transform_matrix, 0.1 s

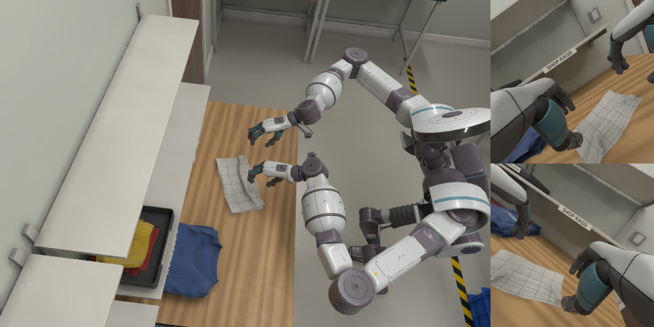R 780 -156 933, 36 8 -93, 91 18 37, 54, tips 21 21 153, 30 95 155, 5 96 154. L 761 43 931, 37 -4 -93, -93 7 -37, 53, tips 21 -21 153, 30 -95 155, 6 -95 155. Base. Camera 828 881 2194, 1 -59 -81, -99 -10 7
right matrix: -0.196 0.911 0.363 0.780 0.980 0.180 0.080 -0.156 0.008 0.371 -0.928 0.933; gripper: 0.054; thumb: 0.021 0.021 0.153; index: 0.030 0.095 0.155; middle: 0.005 0.096 0.154
left matrix: -0.078 -0.927 0.367 0.761 -0.997 0.070 -0.035 0.043 0.007 -0.369 -0.929 0.931; gripper: 0.053; thumb: 0.021 -0.021 0.153; index: 0.030 -0.095 0.155; middle: 0.006 -0.095 0.155
base: 0.000 0.000 0.000

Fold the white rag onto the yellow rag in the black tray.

right matrix: -0.139 0.927 0.347 0.777 0.990 0.123 0.069 -0.151 0.022 0.354 -0.935 0.932; thumb: 0.021 0.022 0.153
left matrix: -0.165 -0.928 0.335 0.776 -0.986 0.149 -0.075 0.043 0.019 -0.342 -0.939 0.930; gripper: 0.054
